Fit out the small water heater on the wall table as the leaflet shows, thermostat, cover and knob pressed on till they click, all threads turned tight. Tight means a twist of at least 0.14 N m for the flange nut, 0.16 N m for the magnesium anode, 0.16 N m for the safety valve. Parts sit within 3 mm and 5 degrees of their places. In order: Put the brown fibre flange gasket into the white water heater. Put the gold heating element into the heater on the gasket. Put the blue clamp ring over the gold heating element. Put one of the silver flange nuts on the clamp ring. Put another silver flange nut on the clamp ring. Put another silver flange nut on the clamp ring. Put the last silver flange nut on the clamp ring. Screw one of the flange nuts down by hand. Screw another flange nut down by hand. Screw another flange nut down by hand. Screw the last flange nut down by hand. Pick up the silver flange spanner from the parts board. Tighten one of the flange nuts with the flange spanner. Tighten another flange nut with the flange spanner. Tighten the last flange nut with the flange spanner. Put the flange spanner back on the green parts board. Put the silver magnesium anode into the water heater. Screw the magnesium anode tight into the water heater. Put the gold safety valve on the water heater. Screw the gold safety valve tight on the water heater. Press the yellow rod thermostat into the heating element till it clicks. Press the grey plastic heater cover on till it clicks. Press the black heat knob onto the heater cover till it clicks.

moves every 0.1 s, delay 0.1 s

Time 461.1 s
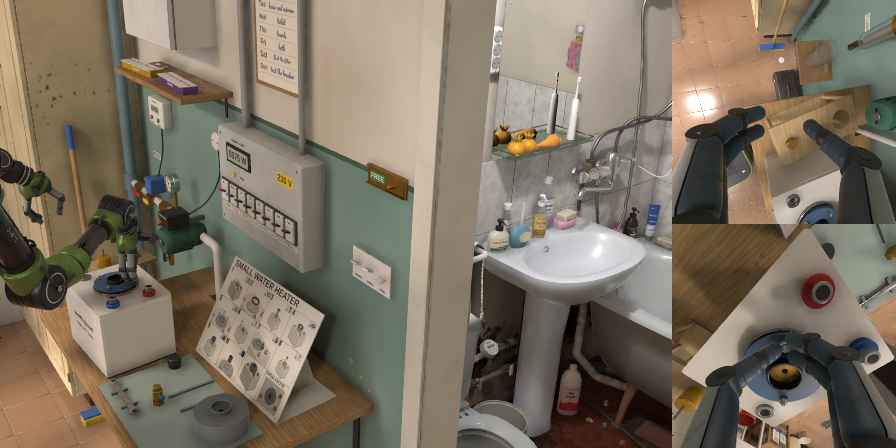C523 R359740714500600500503500400008t500487645i512511646m488512646e337695613 L283720772510594533591478535041t500530646i512472646m488471647e248702667

R499499499500437500500t500498501
R500498499501430500500t500501500m500499500
R499498499501427501500t500503499
R500498499501426501500t500505500i500495500m500496500
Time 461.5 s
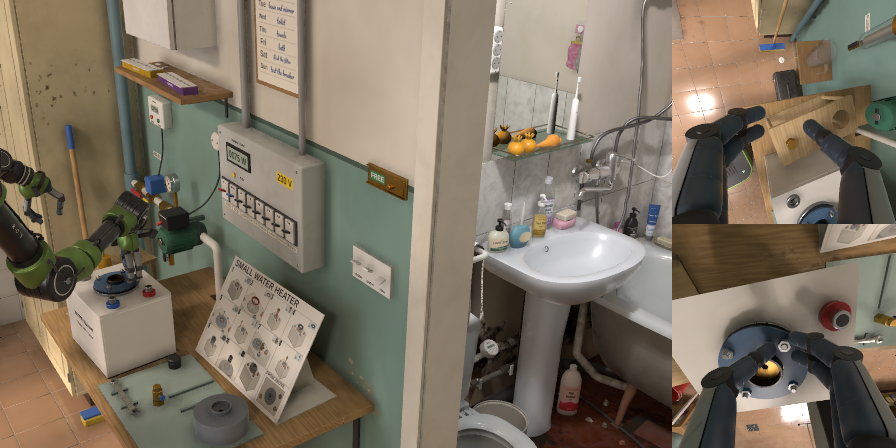C523 R359741714501600499563498423014t500483646i512514647m488514647e341692617 L283720772510594533591478535041t500530646i512472646m488471647e248702668

R499500499500426502500t500506500m500495500
R499500499500430502500t500505500i500494500m500495500
R499500498500451502500t500501500i500494500m500495500
R499500498500478501500t500502499i500497500m500499500
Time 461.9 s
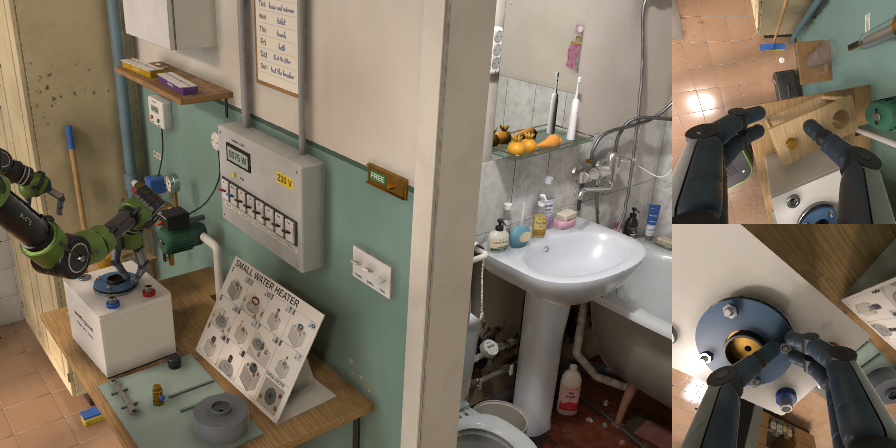C523 R359741714501600500600499491005t500487646i512509647m488510647e346684629 L283720772510594533591478535041t500530646i512472646m488471647e248702667

R500501498500514500500t500509496i500495497m500494497
R500501498500543500500t500517492i500490494m500488494
R501500498500563500500t500522489i500487493m500483492
R501500499500572500500i500490495
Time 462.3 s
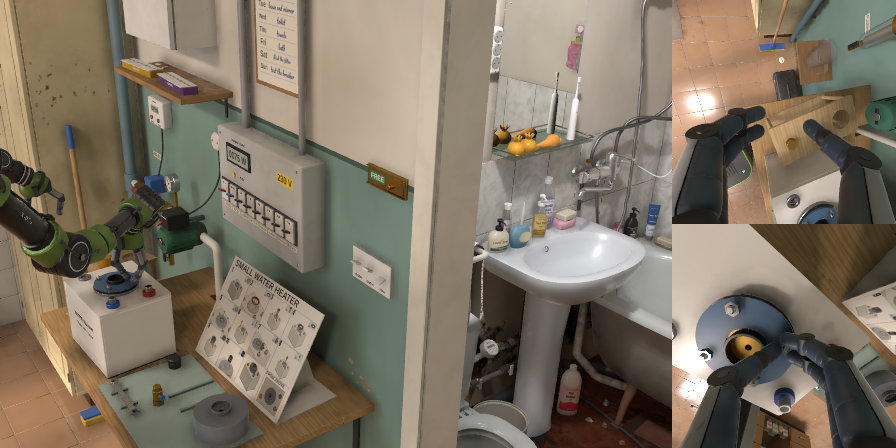C523 R358741714501600500598499478000t500490645i512503644m488509646e346684629 L283720772510594533591478535041t500530646i512472646m488471647e248702667

R502501499501575500500t500516492m500487494
R503502499501576501500i500493497
R502502498502576501500t500513493m500493496
R502502498502572500500
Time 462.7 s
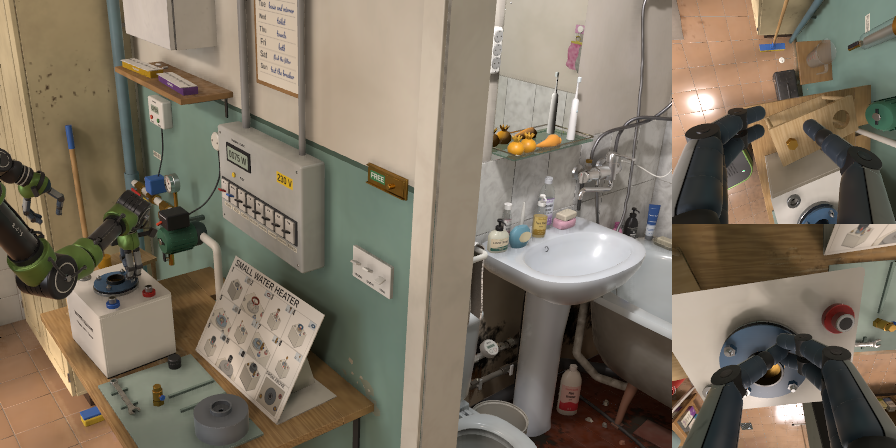C523 R359741714501600499551499414000t500496642i512501643m488502643e342692618 L283720772511594533591478535041t500530646i512472646m488471647e248702667

R501501497502551500500t500508496i500497498m500497498
R501500497501527500500t500498501i500506502m500506502
R500499497501508500500t500490503i500512503m500511503
R500498497500496499500t500489503i500512503m500511503
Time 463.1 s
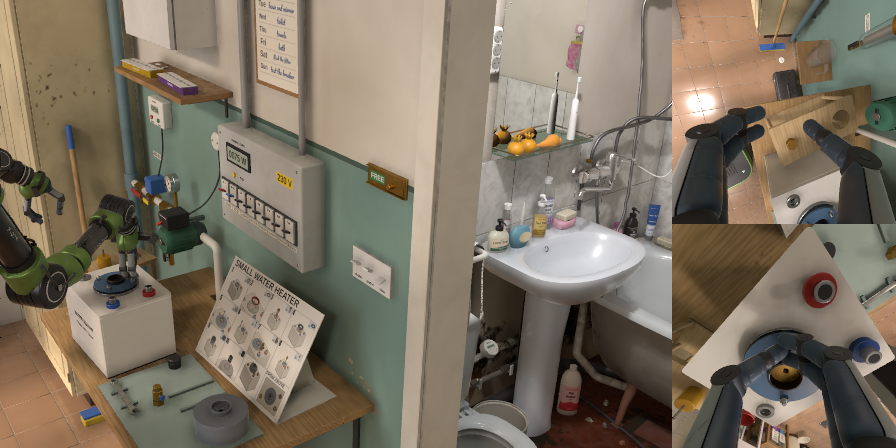C523 R359740714500600500501500400000t500495643i512503644m488505644e337695613 L283720772510594533591478535041t500530646i512472646m488471647e248702667

R499499498500476499500t500488503
R499499499500454500500t500491502
R499499499500438500500t500497501
R500498499501430501500t500501500
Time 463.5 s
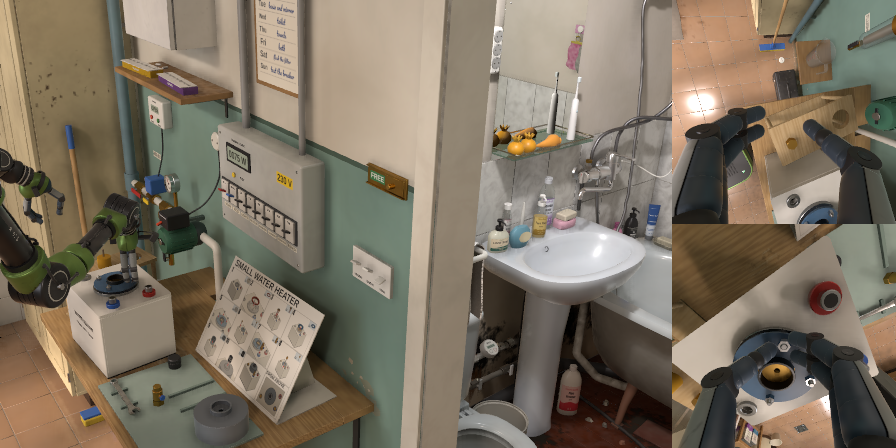C523 R359741713501600499529499404014t500482646i512514646m488514646e338694614 L283720772510594533591478535041t500530646i512472646m488471647e248702668

R499498499501427501500
R500499499501426501500t500505499i500497500m500496500
R499500499500426501500t500506500i500496500m500495500
R499500499500430501500i500496500m500495500
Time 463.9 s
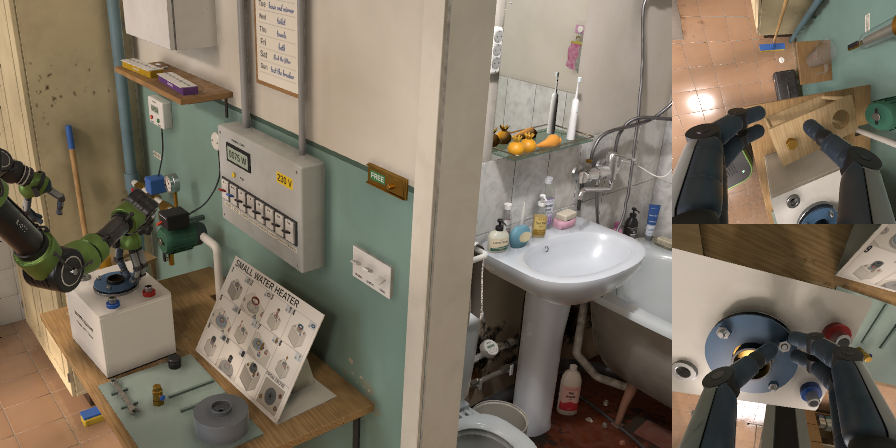C523 R359741713502600500589498455010t500485645i512513646m488513647e344689622 L283720772510594533591478535041t500530646i512472646m488471647e248702667

R499500499500451502500t500499500i500496500m500495500
R499500498500478502500i500496500m500495500
R500500498500514501500i500496501m500500499
R500500499500543500500i500496500m500501499
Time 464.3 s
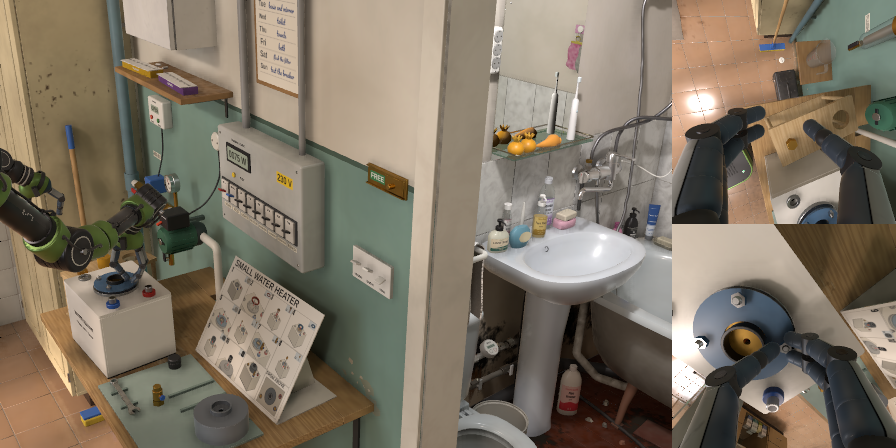C523 R359741714500600500600500503005t500487645i512508646m488509647e347681632 L283720772510594533591478535041t500530646i512472646m488471647e248702667

R500500499500563500500t500505499i500498499m500495498
R500500499500572500500t500513495i500493496m500488496
R500500499501575500500t500520491i500489494m500482493
R500500499501576500500t500520490i500488494m500483492
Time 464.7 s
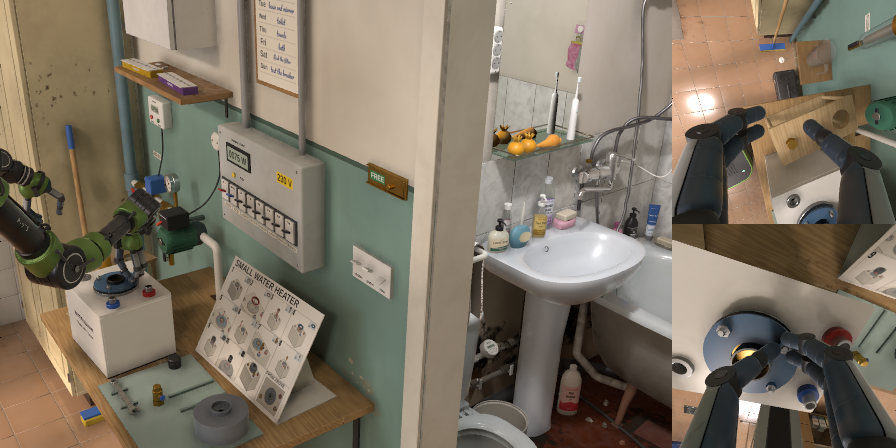C523 R359741714501600499581499442001t500488645i512505645m488507646e344688624 L283720772510594533591478535041t500530646i512472646m488471647e248702667

R500500499502576500500m500484492
R500501499502572500500t500512494m500486493
R500501499503552500500i500489494
R500501499502530500500t500513493
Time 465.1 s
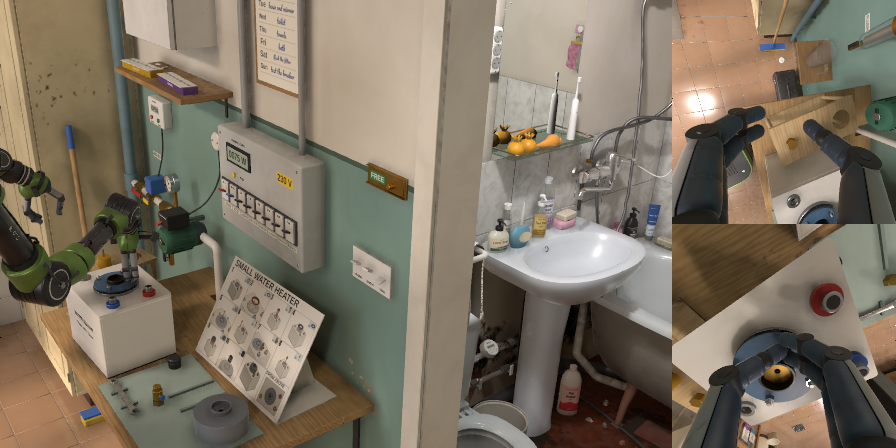C523 R359741714500600499514499401000t500494642i512503645m488505646e339694615 L283720772510594533591478535041t500530646i512472646m488471647e248702668

hold
hold
hold
hold
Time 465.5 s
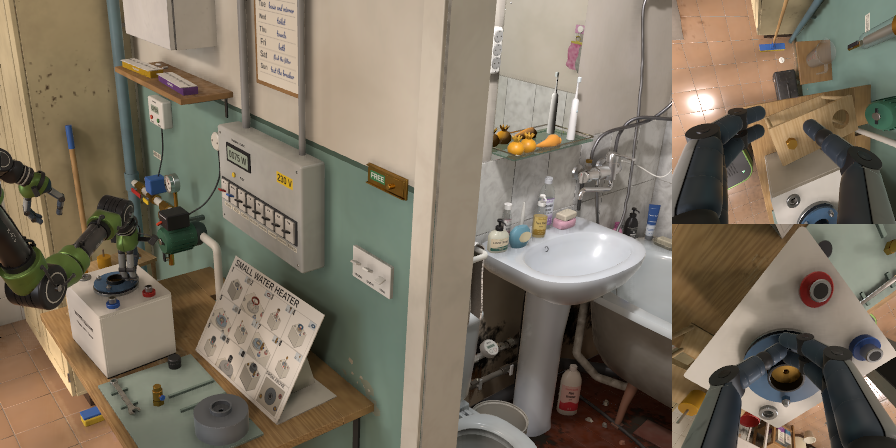C523 R359741714500600500497500400000t500495642i512504645m488505646e337695613 L283720772510594533591478535041t500530646i512472646m488471647e248702668

R499500499501499500500t500511495i500491495m500487494
R499499499500497500500t500503499i500498498m500496497
R499498499500496500500t500494502i500507501m500505500
R499498499500492500500t500490504i500510502m500509501
R499498499500474500500t500489504i500511503m500510502
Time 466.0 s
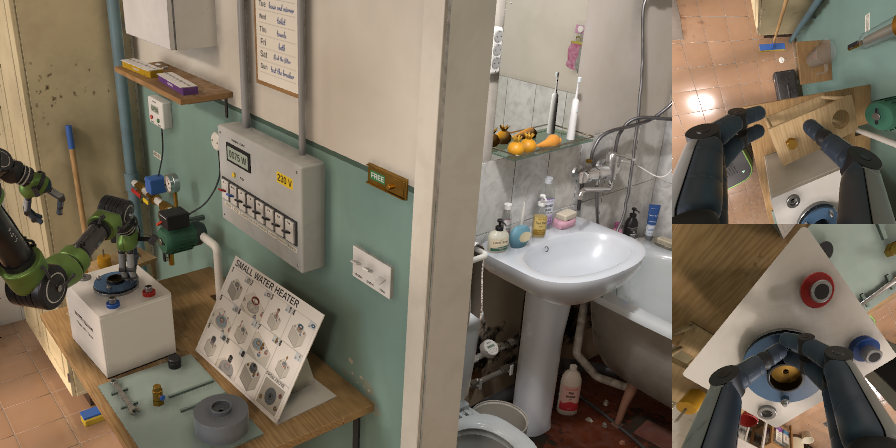C523 R359741714500600500499500400000t500494642i512505645m488506645e337695613 L283720772510594533591478535041t500530646i512472646m488471647e248702668

R499498498500454500500t500491503i500507501m500507501
R500498498500438500500t500497500i500503500m500502500
R500498499501430500500t500500499
R500499500501427501500t500502499
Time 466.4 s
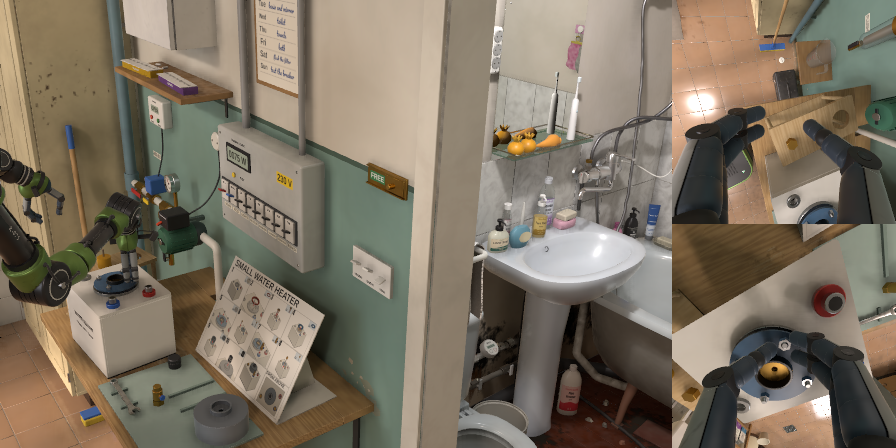C523 R359740713501600499538498407014t500483646i512514647m488514647e339694615 L283720772511594533591478535041t500530646i512472646m488471647e248702668

R500499500501426501500t500505500i500496500m500496500
R499500499500426502500m500495500
R499500498500430502500t500504500i500495500
R499500498500451502500t500499500i500495500m500495500
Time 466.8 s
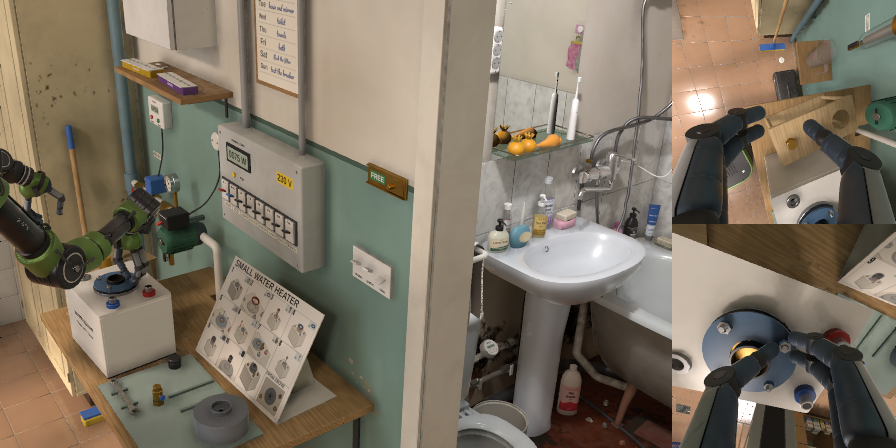C523 R359741714502600500593498464008t500487645i512512647m488512647e345687625 L283720772510594533591478535041t500530646i512472646m488471647e248702667

R499500498500478501500t500499500i500495500m500501500
R500500498500514500500i500495500
R500500499500543500500t500504499i500498499m500496499
R500500499500563500500t500512495i500493496m500489496
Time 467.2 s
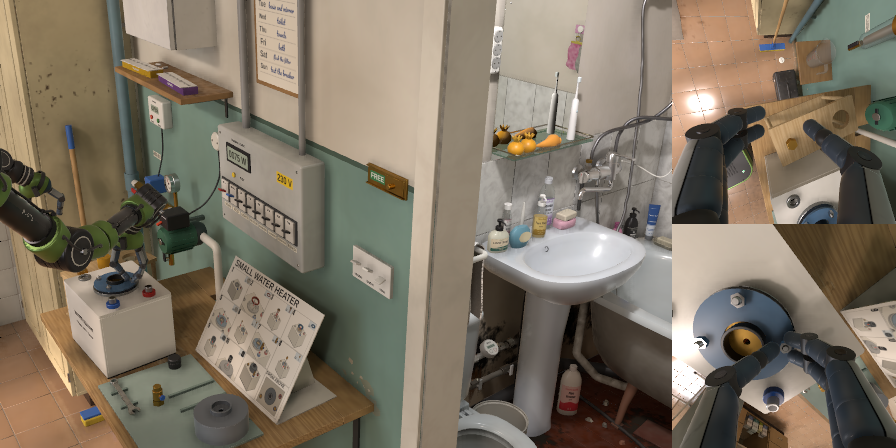C523 R359741714501600500600499499006t500487646i512508647m488511647e347682631 L283720772510594533591478535041t500530646i512472646m488471647e248702667

R500500499500571501500t500519491i500489494m500483493
R500500499501575501500t500520489i500487493m500484492
R501500499501575500500t500516492i500489495m500487494
R500501498502576500500t500511495m500489495
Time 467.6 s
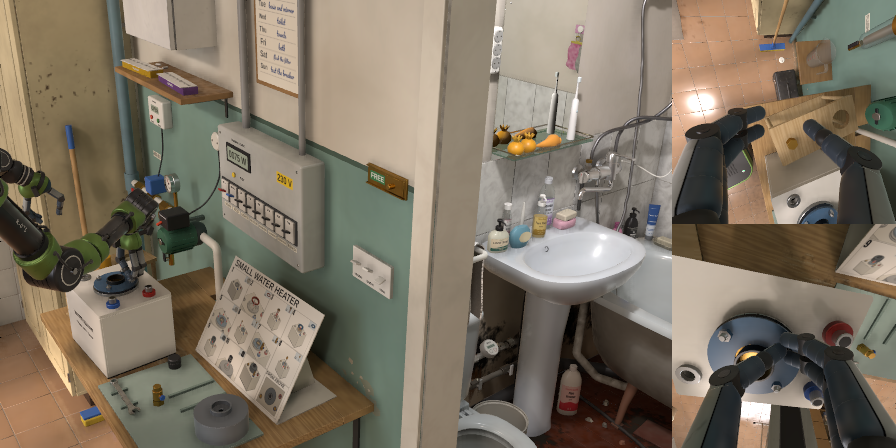C523 R359741714501600499575499434000t500495642i512504645m488506645e343690621 L283720772511594533591478535041t500530646i512472646m488471647e248702667

R500501499502571500500
R500500499502551500500t500506497i500495497m500493496
R499499499502527500500t500497501i500504500m500502499
R499498499501508500500t500491503i500509502m500508501
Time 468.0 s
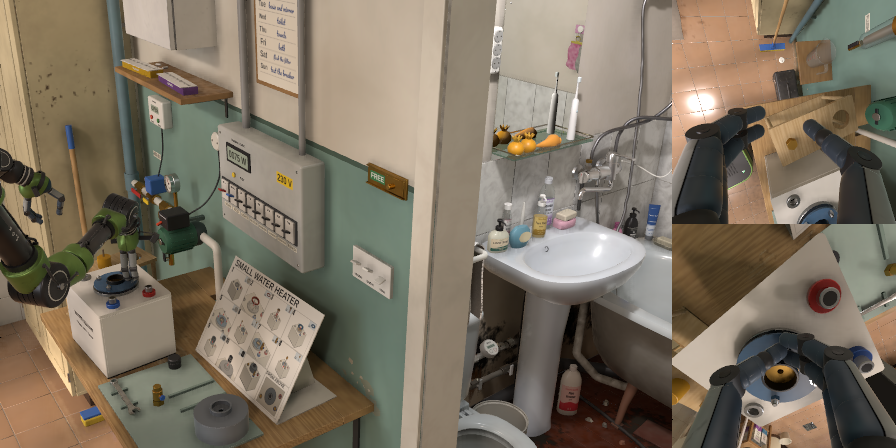C523 R359741714500600499508499400000t500495642i512504645m488506645e338695614 L283720772510594533591478535041t500530646i512472646m488471647e248702668

R499498499501496499500t500489504i500510503m500509502
R500498498500475499500t500489504i500509502
R500498498500454500500t500494502i500504501m500503501
R500498498500438500500t500499500i500501500
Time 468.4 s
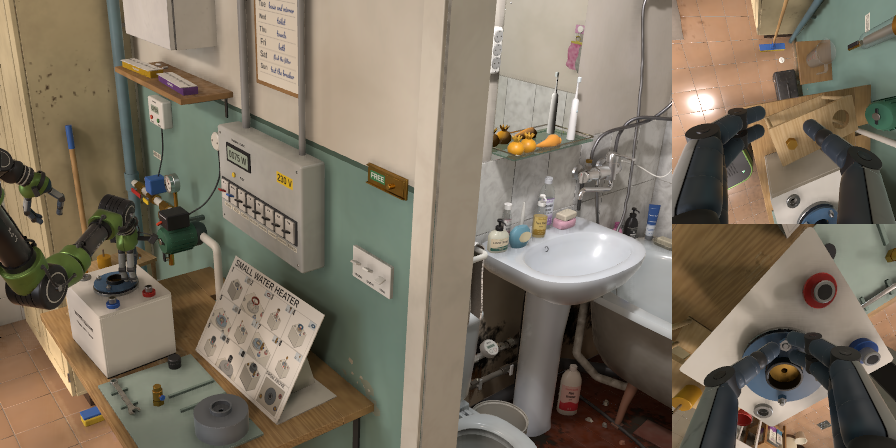C523 R359741714501600500507500400011t500485646i512513647m488513647e337695613 L283720772510594533591478535041t500530646i512472646m488471647e248702668

R500498499500430501500t500501499
R499499500501427501500t500502499
R499499500501426501500t500505500i500495500m500495500
R499500499501426501500t500505500i500494500
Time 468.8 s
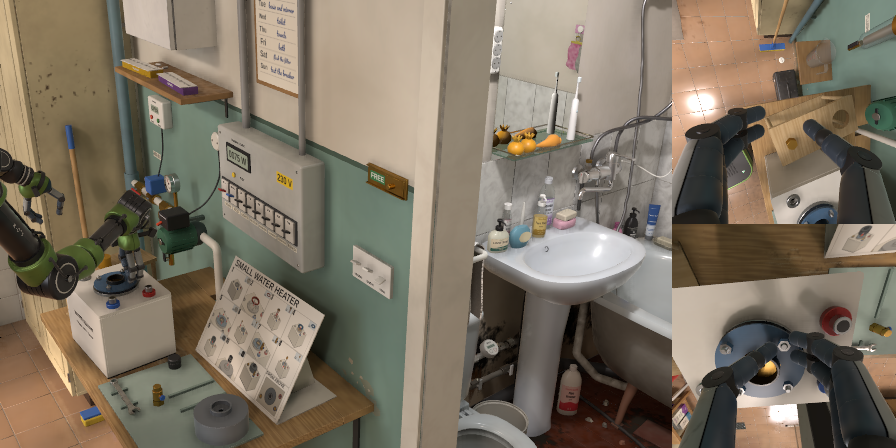C523 R359741713502600499571498430013t500484645i512514647m488514647e342691620 L283720772510594533591478535041t500530646i512472646m488471647e248702667

R499500498500430501500t500505500m500494500
R499500498500451502500t500501500i500494500m500494500
R499500498499478502500t500502499i500499499m500499499
R500501499499514501500t500509496i500494497m500493497
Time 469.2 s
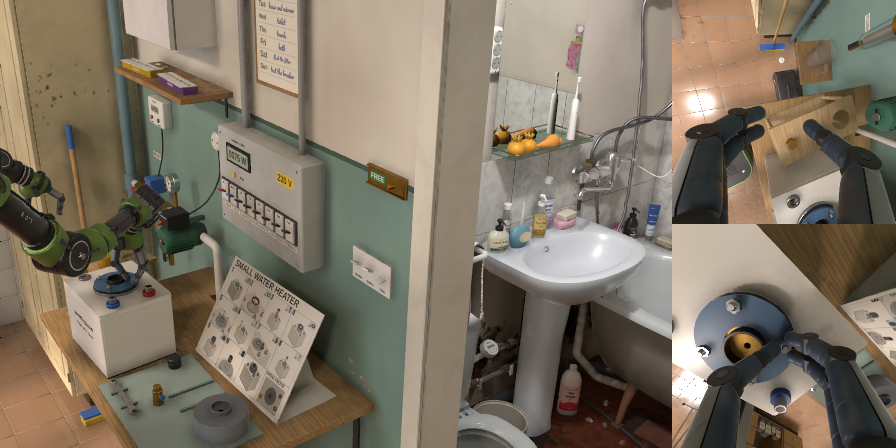C523 R359741714501600501600499498004t500488646i512509647m488510647e347682631 L283720772510594533591478535041t500530646i512472646m488471647e248702667

R500501499500543500500t500516492i500488494m500487493
R500500499500563500500t500520489i500485492m500483491
R501500499501572500500t500517491i500488494m500486493
R501501499501575500500t500509496i500494498m500490496
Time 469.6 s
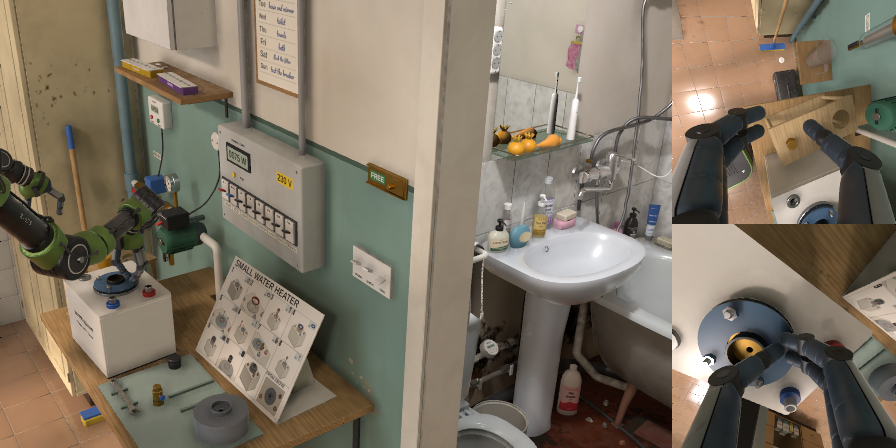C523 R358741714501600500595499469000t500496642i512502644m488506645e346686627 L283720772510594533591478535041t500530646i512472646m488471647e248702667

R501501498501576500500t500510495i500494497m500489495
R501501498501576500500t500511495i500493497
R501501498502572500500m500489495
R500500498502551500500t500506497i500498498m500493496
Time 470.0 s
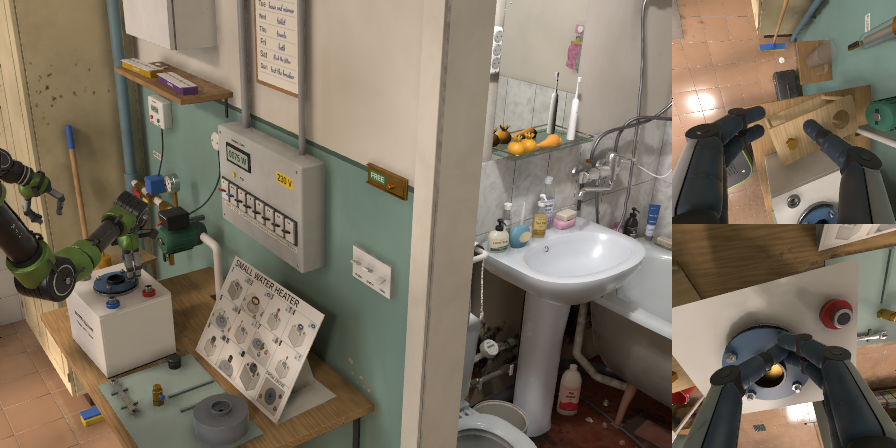C523 R359741714501600499542499409000t500495642i512501644m488506645e340693616 L283720772510594533591478535041t500530646i512472646m488471647e248702668

R500499498502527500500t500497501i500506501m500501499
R499498498501508500500t500490503i500512503m500507501
R499497498501500500500t500489504i500513504m500508502
R499498499500498500500i500510503m500508502
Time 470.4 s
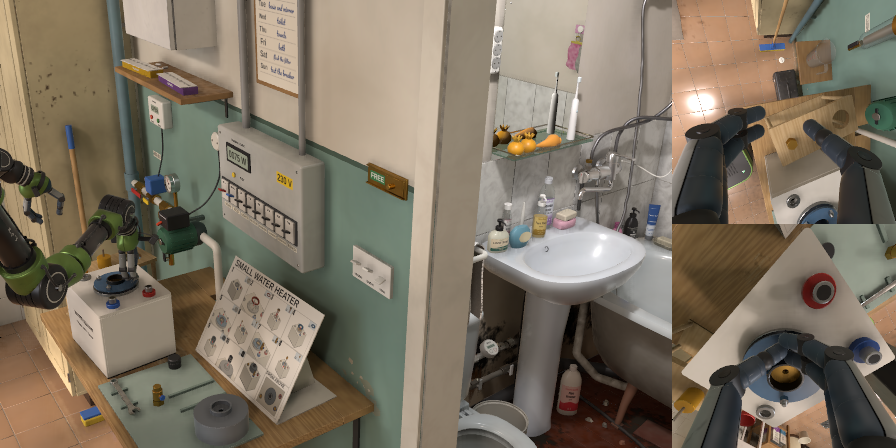C523 R359741714500600500500500400000t500493643i512505644m488507645e337695613 L283720772510594533591478535041t500530646i512472646m488471647e248702667

Ri500504501m500504501
Rt500499500m500501500
hold
hold
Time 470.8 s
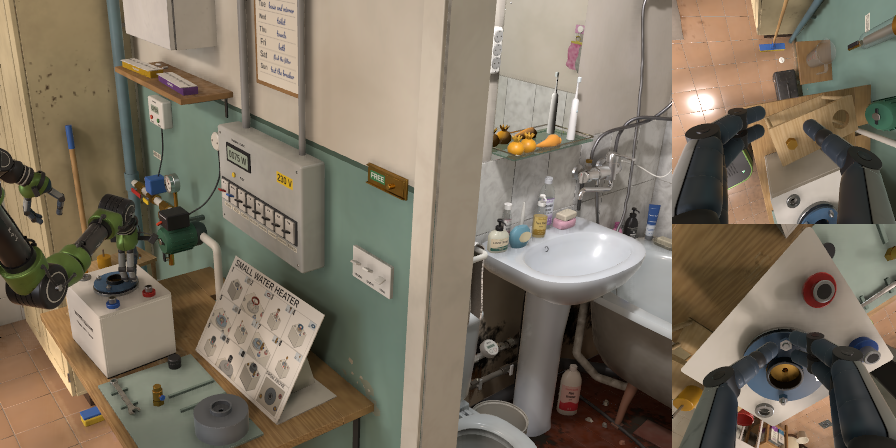C523 R359740714500600500502500400013t500485646i512514647m488514647e337695613 L283720772510594533591478535041t500530646i512472646m488471647e248702667

R500499497500478500500
R500500497500455500500
R500500498501436500500
R500499499501429500500
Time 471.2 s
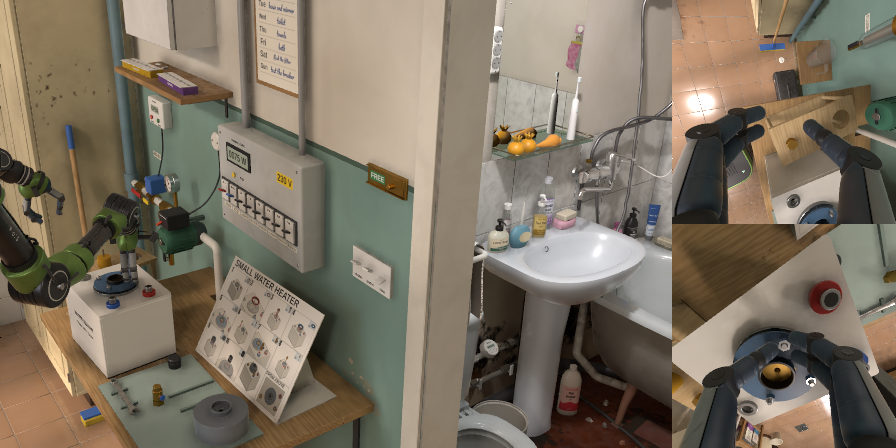C523 R359741713501600499529499404012t500485645i512514647m488514647e338694614 L283720772510594533591478535041t500530646i512472646m488471647e248702667

R500499500501427501500
R500499499501427501500t500504500i500495500m500496500
R499500499500427501500t500505500i500494500m500495500
R499500498500430501500t500505500i500494500m500495500
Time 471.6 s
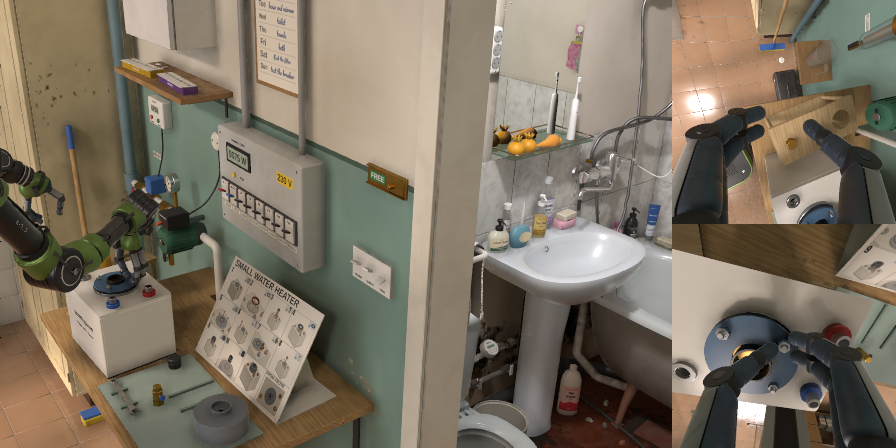C523 R359741714502600500589499454009t500486646i512512647m488513647e344689622 L283720772510594533591478535041t500530646i512472646m488471647e248702667

R499500498500450502500t500499500i500494500m500495500
R499500497500477502500t500504498i500497498m500497499
R500501498500514501500t500512495i500492496m500491496
R500501498500544500500t500520491i500487493m500486493
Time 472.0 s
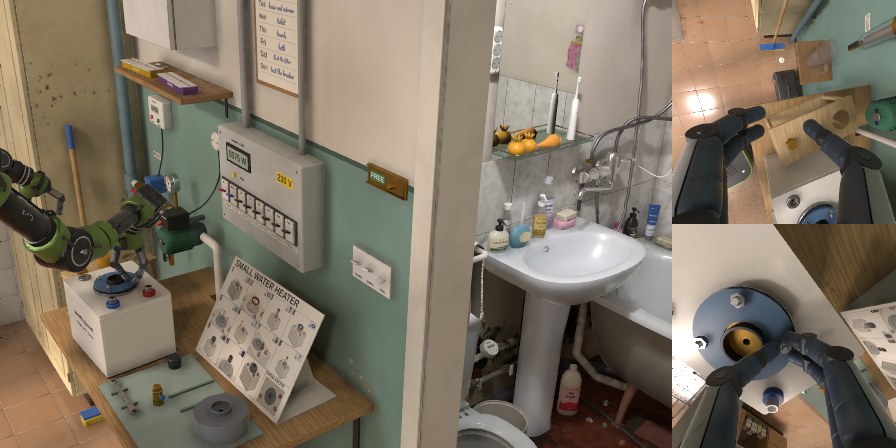C523 R359741714500600501600500503004t500488645i512507647m488510647e347681632 L283720772510594533591478535041t500530646i512472646m488471647e248702667

R500500498500563500500t500521489i500486493m500484492
R501500498500572500500t500519490m500485493
R502502499500575501500t500511494i500494497m500490496
R502502498501576501500t500512494i500493497
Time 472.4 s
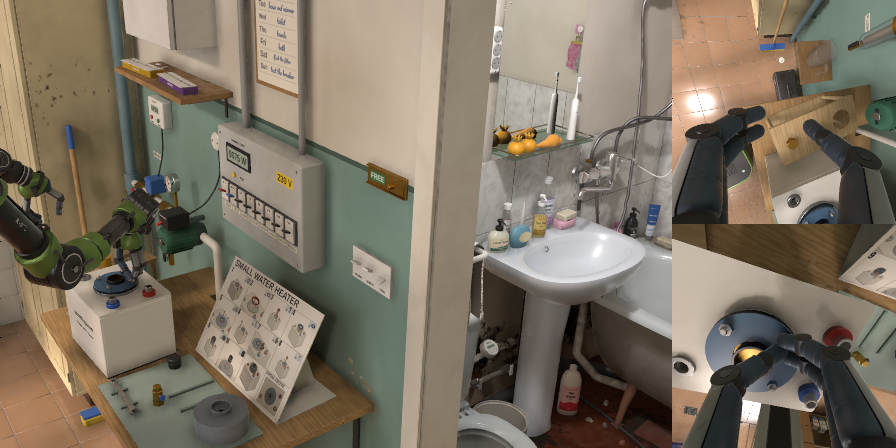C523 R359741714501600500581499442000t500495642i512501643m488505644e344688623 L283720772511594533591477535041t500530646i512472646m488471647e248702667

R502502498501576501500m500490495
R501502498502572500500t500513493i500493497m500490495
R501501498502551500500t500508496i500498499m500495497
R500500498502527499500t500498500i500507502m500503500
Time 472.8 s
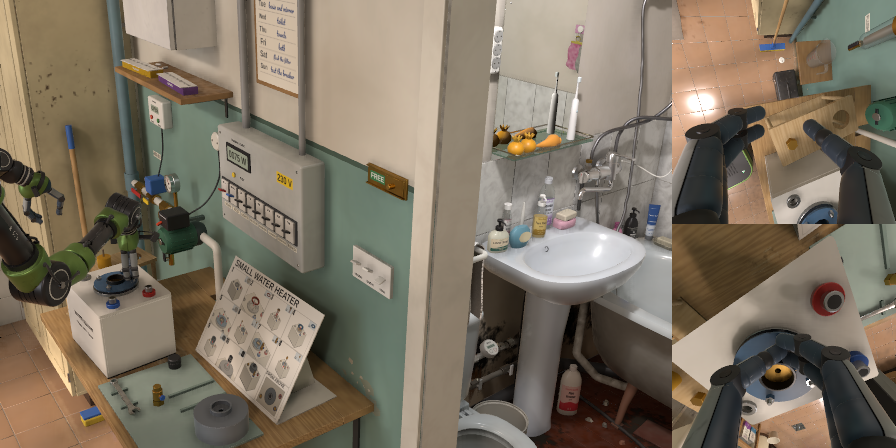C523 R359741714500600499514499401000t500495642i512500643m488504644e339694615 L283720772510594533591478535041t500530646i512472646m488471647e248702668

R500499498501508500500t500491503i500513504m500509502
R500498498500496500500t500490503i500513504m500510503
R499498498500476500500i500512503m500510503
R499498498500455500500t500494502i500506501m500504501
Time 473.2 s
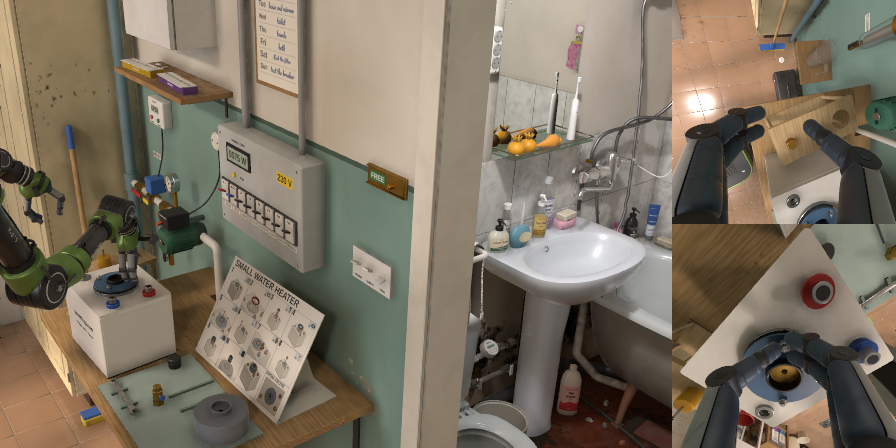C523 R359741714500600500503500400007t500487645i512511646m488512646e337695613 L283720772510594533591478535041t500530646i512472646m488471647e248702668

R499499499501438500500t500498501i500502500
R500498499501430500500
R500499500501427501500t500501500
R500499500501426501500t500505500i500496500m500495500
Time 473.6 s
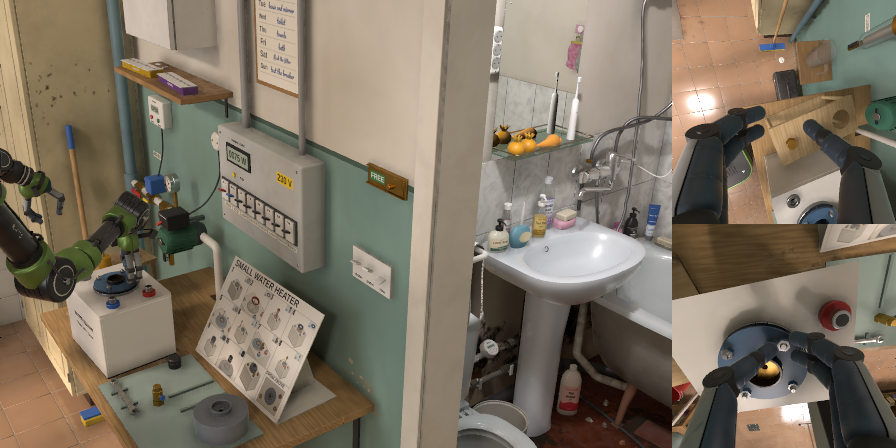C523 R359741713501600499563499423013t500484646i512514647m488514647e341692617 L283720772510594533591478535041t500530646i512472646m488471647e248702667

R499500499501426501500t500506500i500495500m500494500
R499500499500430501500t500506500i500495500
R499500498500451501500t500500499i500495500m500494500
R499500497499478501500i500495500m500499500
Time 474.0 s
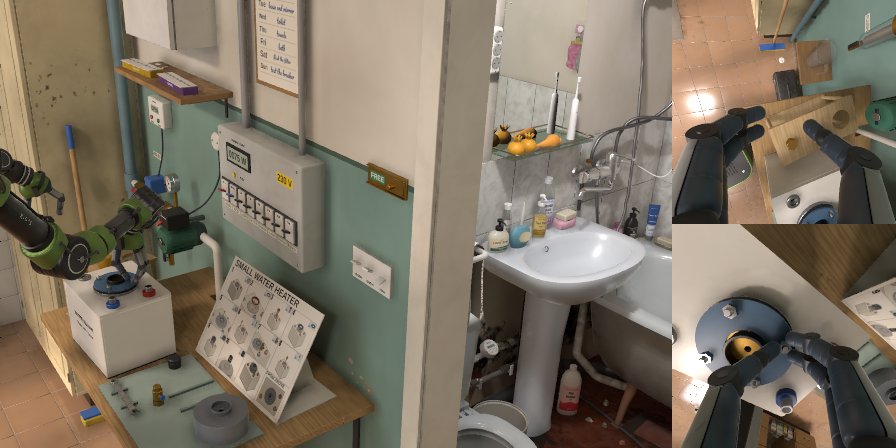C523 R359741714501600501600499491005t500488647i512510647m488510647e346684628 L283720772510594533591478535041t500530646i512472646m488471647e248702667

R500501498500514501500i500495500m500499499
R501501499500543500500t500510497i500496498m500493497
R500500499500563500500t500518493i500491495m500487494
R500500499500572500500t500524489i500488493m500482492
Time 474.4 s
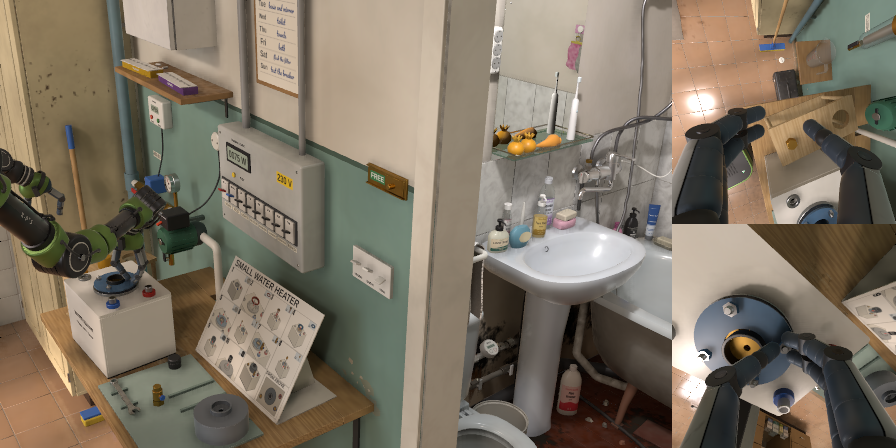C523 R359741714501600500597499478002t500488645i512505646m488509647e347684629 L283720772510594533591478535041t500530646i512472646m488471647e248702667

R501500498501575501500
R502502498501576501500t500513493i500493496m500486493
R501502498501576501500t500513493i500492496
R501502498502571500500
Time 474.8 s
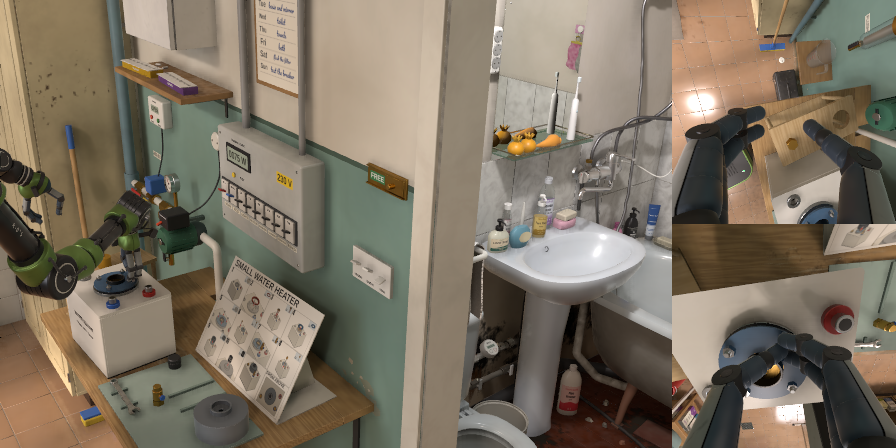C523 R359741714500600499551499414000t500496643i512502644m488506646e342692618 L283720772510594533591478535041t500530646i512472646m488471647e248702667

R500501498502551500500t500508496i500496498m500491496
R500500498502527499500t500498500i500505501m500500499
R500499498501509500500t500490502i500511502m500507500
R500498498500500500500t500489503i500513503m500508501
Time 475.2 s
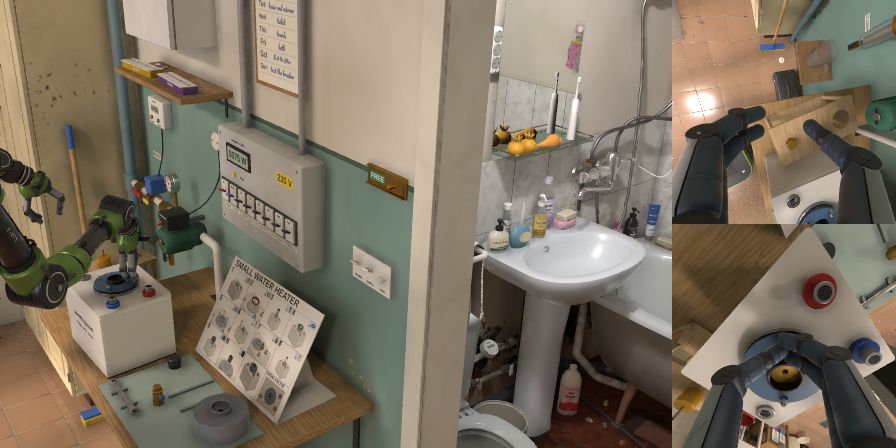C523 R359741714500600500500500400000t500495642i512503644m488506646e337695613 L283720772510594533591478535041t500530646i512472646m488471647e248702668

R499498499500498500500t500488503i500510502m500509501
R499498499t500492502i500504501m500504500
Rt500498500m500501500
Rt500501500
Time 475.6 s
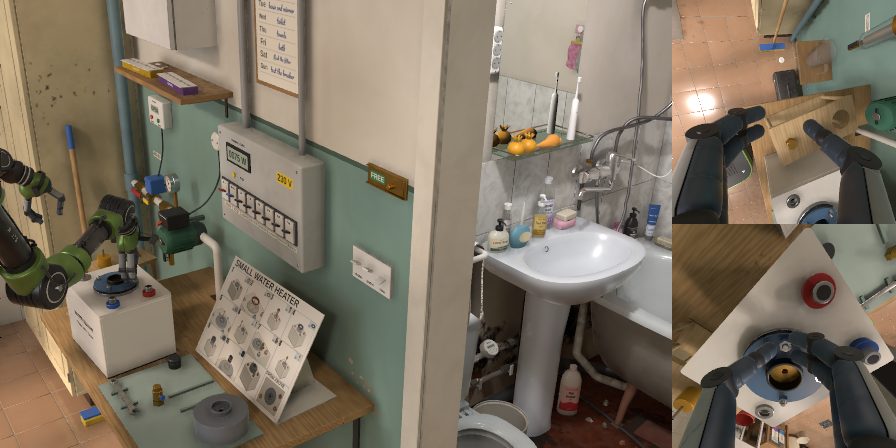C523 R359741714500600500502500400015t500483646i512514646m488514646e337695613 L283720772510594533591478535041t500530646i512472646m488471647e248702668

hold
Rt500502500
R501499498500488500500
R500500498500466500500
R500500499500446500500
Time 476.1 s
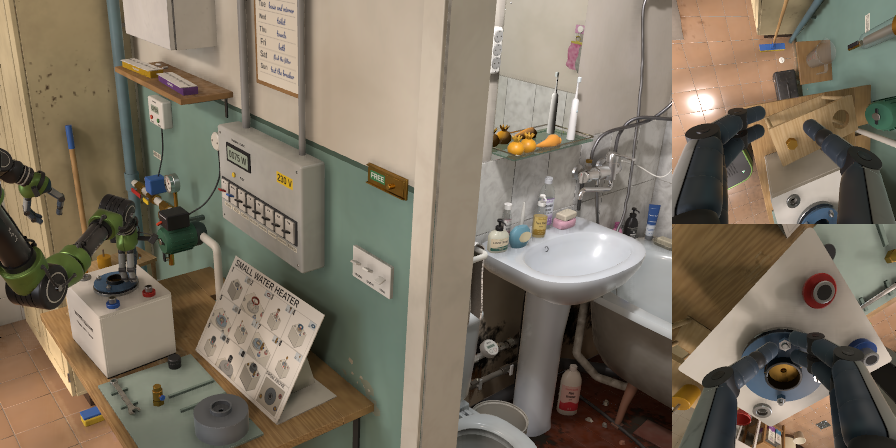C523 R359740714500600500508500400012t500485645i512514646m488514646e337695613 L283720772510594533591478535041t500530646i512472646m488471647e248702667

R499500499501433500500
R500499500501428501500
R499499499501427501500
R499499499501426501500t500505500i500496500m500496500
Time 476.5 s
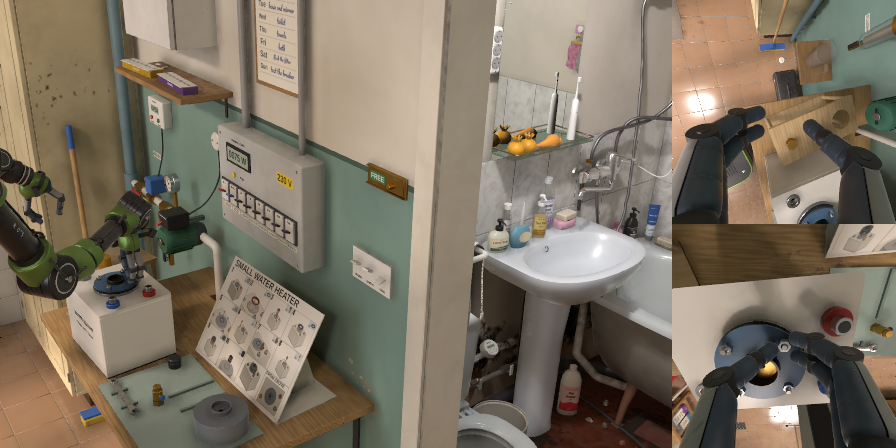C523 R359741714501600499571499430012t500485645i512514646m488514646e342692618 L283720772510594533591478535041t500530646i512472646m488471647e248702668

R499500498500426501500
R499500498500439501500t500505500i500495500m500495500
R499500498t500499500i500495500m500495500
R500501498500496501500i500495500m500501500
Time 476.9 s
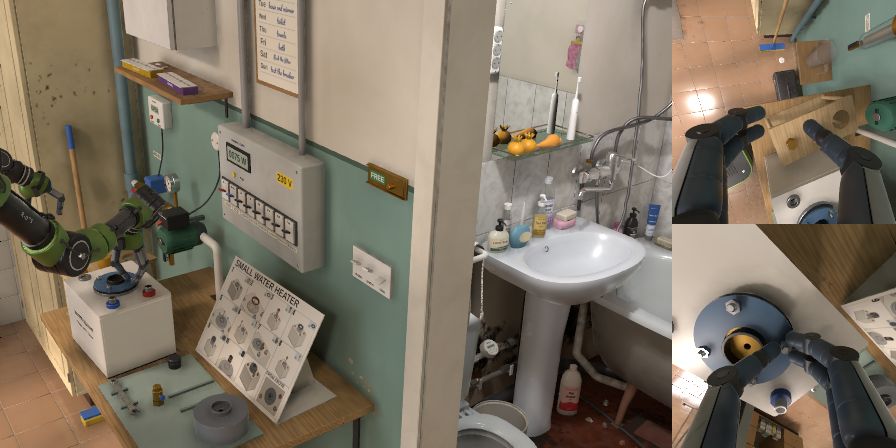C523 R359741714501600501600499497005t500488646i512510646m488511647e347683630 L283720772510594533591478535041t500530646i512472646m488471647e248702667

R501501498500530501500i500495500
R501501498500555500500t500505498i500498499m500496498
R500501498500569500500t500514495i500494497m500489496
R500500498500574501500t500521490i500488493m500483493
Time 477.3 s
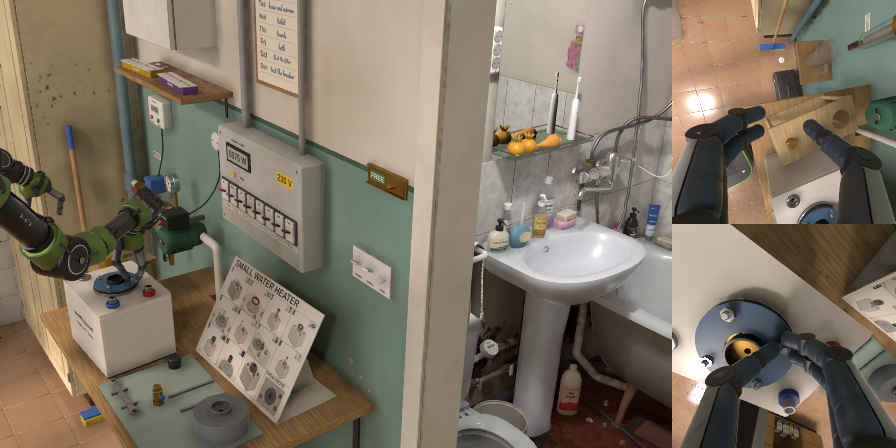C523 R359742714501600500595499469003t500488645i512505646m488510646e346685628 L283720772510594533591478535041t500530646i512472646m488471647e248702667

R500499499501576501500t500521489i500488493m500484493
R501500498501576501500i500488494
R501502498502576500500t500512494i500493496m500488494
R501501498502563500500t500510495i500495497m500490495
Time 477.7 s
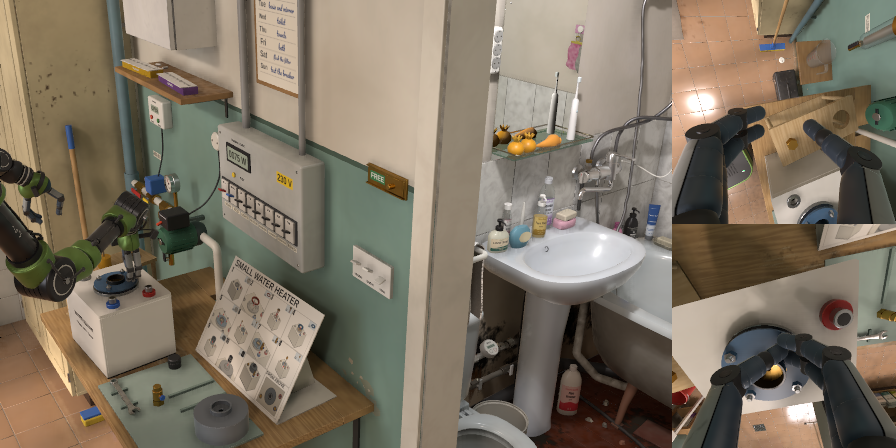C523 R359741714500600499542499409000t500496642i512501644m488506645e341692617 L283720772510594533591478535041t500530646i512472646m488471647e248702667

R500500498t500502499i500502500m500497498
R500499498502517500500t500493503i500510503m500505501
R499498498501503500500t500489503i500512503m500508501
R499498498500487500500t500489504i500511503m500509502
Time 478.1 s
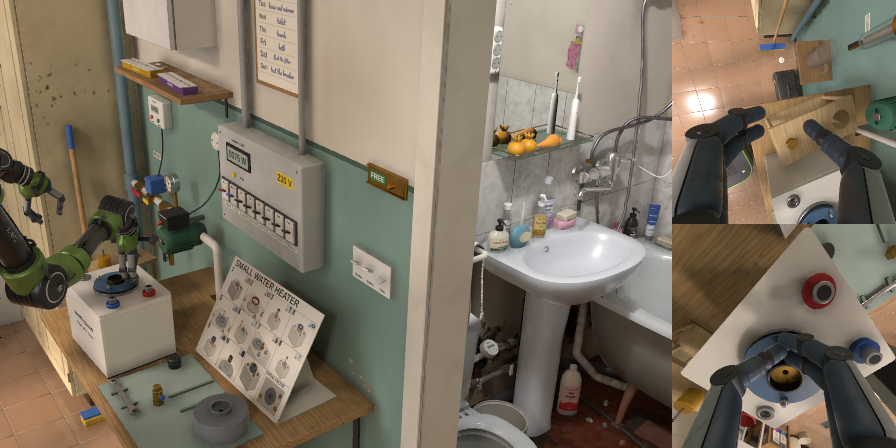C523 R359741714500600500500500400000t500494643i512505644m488507645e337695613 L283720772510594533591478535041t500530646i512472646m488471647e248702667

R499499499500465500500t500490503m500506501
R500498499500445500500t500495501m500502500
R499498499501433500500t500499500
R500498499501428501500t500502499
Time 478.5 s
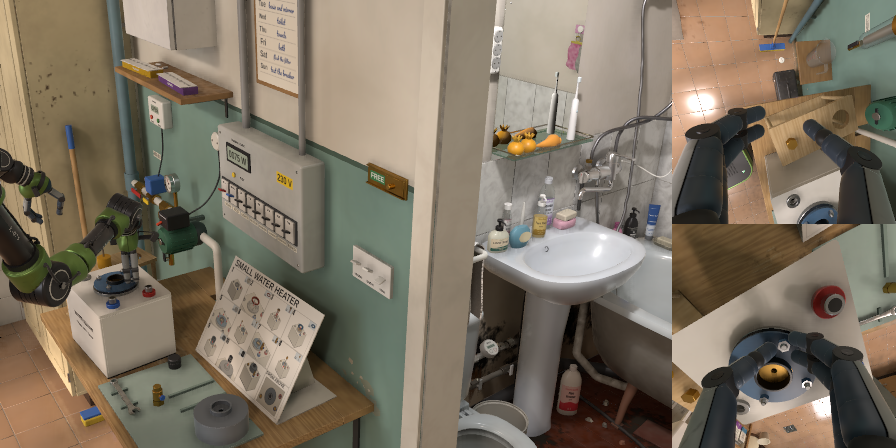C523 R359741713501600499538499407014t500483646i512513646m488514646e339694614 L283720772510594533591478535041t500530646i512472646m488471647e248702668

R499499499501427501500
R499499499501426501500t500506500i500495500m500496500
R499500499500426501500
R499500499500439501500t500505500i500495500
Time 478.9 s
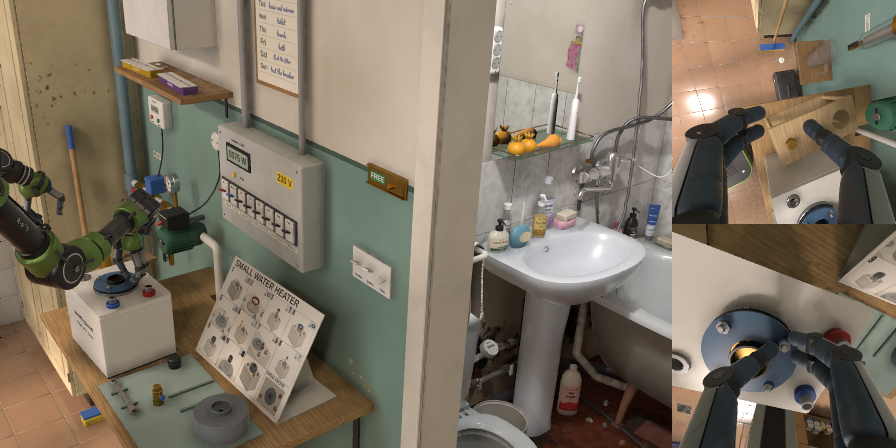C523 R359741713502600500593499464009t500486646i512512647m488513646e344688624 L283720772510594533591478535041t500530646i512472646m488471647e248702667

Rt500499500i500495500m500496500
R500501498500496501500i500495500m500501500
R501501498500530501500t500505498i500497499m500497499
R500501498500555500500t500513494i500493496m500492496
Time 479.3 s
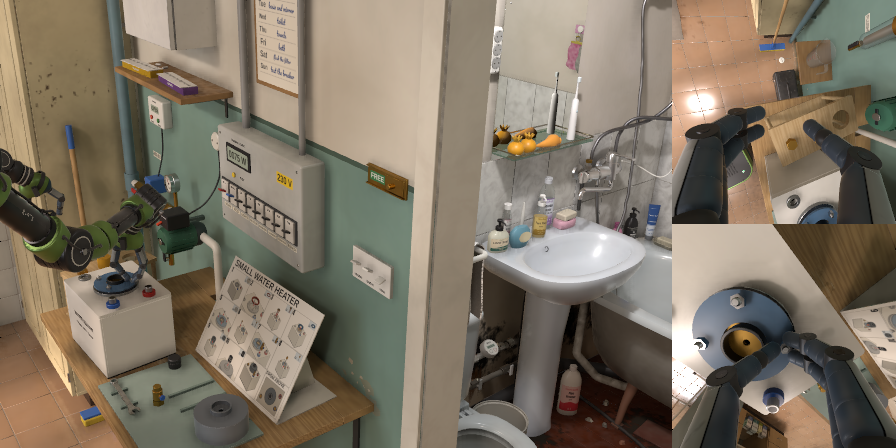C523 R359741714501600501600499499004t500487645i512507647m488511646e347681632 L283720772510594533591478535041t500530646i512472646m488471647e248702667

R500501498500569500500t500521490i500489494m500486494
R500500498500574501500t500521489i500489494m500484493
R501501498501576501500t500515493i500492496m500489496
R501502498501576501500i500494497m500491496
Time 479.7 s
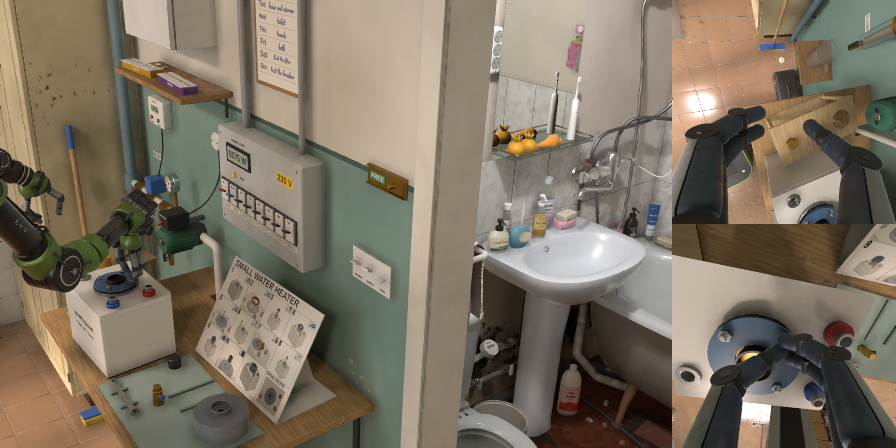C523 R359741714501600499575499434000t500496642i512502644m488507645e344689622 L283720772511594533591478535041t500530646i512472646m488471647e248702667

R501502498502576500500i500493496m500490495
R501501498502562500500t500510495i500495497m500492496
R500500498t500502499i500502500m500498499
R500499498502517500500t500493502i500510502m500505501
